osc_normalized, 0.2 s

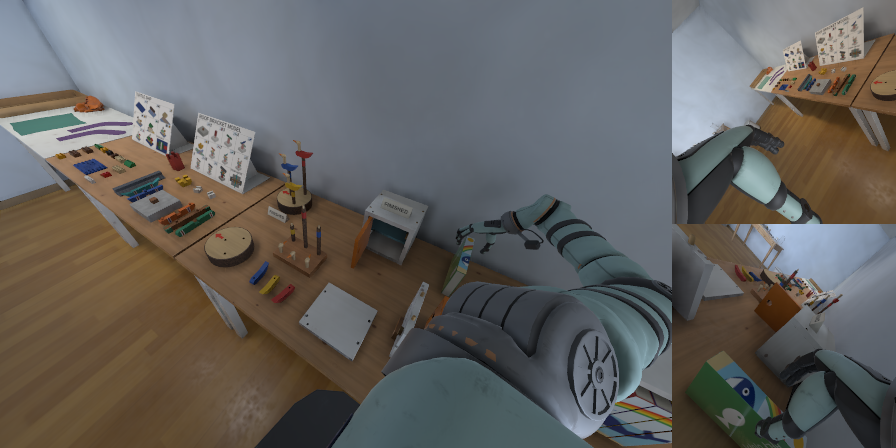R 104 -714 925, 0 0 -100, 98 21 0, 56, tips 12 5 104, 17 74 105, 3 74 105. L 483 282 1242, 0 0 -100, -100 0 0, 81, tips 13 10 103, 18 -89 104, 3 -90 105. Base. Head -45 40. Camera 89 -62 1431, 50 -54 -68, -70 -71 5

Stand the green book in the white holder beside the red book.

[0.004, 0.004, -0.072, 0.000, 0.000, 0.000, -0.21, 0.000, 0.033, 0.000, 0.000, -0.026, 0.000, 0.000, -0.026, 0.000, 0.000, 0.000, 0.000, 0.000, 0.000, 0.000, -1.00, 0.000, 0.000, 0.000, 0.000, 0.000, 0.000, 0.000, 0.000, 0.000, 0.000, 0.000, 0.000, 0.000, 0.000]
